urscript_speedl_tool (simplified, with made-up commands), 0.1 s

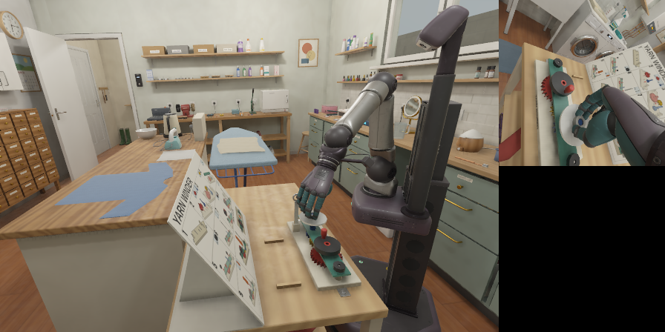R 180 373 615, -16 99 6, -55 -3 -83, 16, tips 15 31 124, 21 61 125, 4 63 126, -13 56 121, -28 58 109. Base. Camera 469, -1 33 94, 100 4 0

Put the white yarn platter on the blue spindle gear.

speedl(in_tool([0.004, -0.010, 0.021, 0.00, 0.00, 0.00]), a=5)
rq_move(251)
set_thumb([0.000, 0.000, 0.000])
set_index([0.000, 0.000, 0.000])
set_middle([0.000, 0.000, 0.000])
set_ring([0.000, 0.000, 0.000])
set_little([0.000, 0.000, 0.000])
set_base([0.000, 0.000, 0.00])
